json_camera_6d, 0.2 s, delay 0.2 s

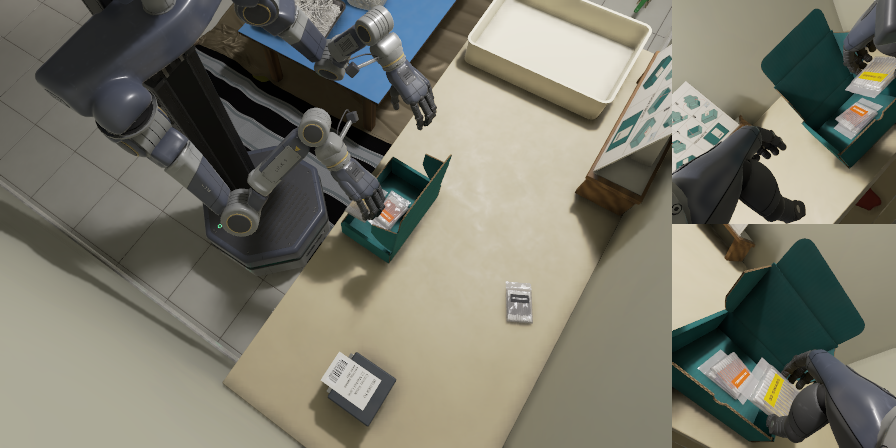R 68 -53 1155, 6 55 83, 82 45 -36, 52, tips 15 14 124, 21 82 125, 4 82 125, -13 80 121, -27 78 109. L 185 -277 1200, 18 45 88, -64 -62 44, 75, tips 15 -2 124, 21 -92 126, 4 -92 125, -13 -93 121, -27 -92 108. Base. Camera 1194, -7 -36 -93
{"right": {"position": [0.068, -0.053, 1.155], "rotation": [0.575, -0.699, 0.425, 0.816, 0.454, -0.358], "gripper": 0.052, "thumb": [0.015, 0.014, 0.124], "index": [0.021, 0.082, 0.125], "middle": [0.004, 0.082, 0.125], "ring": [-0.013, 0.080, 0.121], "little": [-0.027, 0.078, 0.109]}, "left": {"position": [0.185, -0.277, 1.200], "rotation": [-0.745, 0.643, -0.178, -0.644, -0.623, 0.445], "gripper": 0.075, "thumb": [0.015, -0.002, 0.124], "index": [0.021, -0.092, 0.126], "middle": [0.004, -0.092, 0.125], "ring": [-0.013, -0.093, 0.121], "little": [-0.027, -0.092, 0.108]}, "base": [0.000, 0.000, 0.000]}

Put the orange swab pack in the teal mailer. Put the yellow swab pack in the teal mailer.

{"right": {"position": [0.137, -0.063, 1.203], "rotation": [0.598, -0.707, 0.378, 0.802, 0.534, -0.268], "gripper": 0.037, "thumb": [0.015, 0.028, 0.122], "index": [0.021, 0.073, 0.124], "middle": [0.004, 0.077, 0.124], "ring": [-0.013, 0.078, 0.121], "little": [-0.027, 0.078, 0.109]}, "left": {"position": [0.204, -0.319, 1.205], "rotation": [-0.783, 0.598, -0.170, -0.602, -0.659, 0.451], "gripper": 0.076, "thumb": [0.015, -0.001, 0.124], "index": [0.021, -0.092, 0.126], "middle": [0.004, -0.092, 0.125], "ring": [-0.013, -0.093, 0.121], "little": [-0.028, -0.095, 0.107]}, "base": [0.000, 0.000, 0.000]}
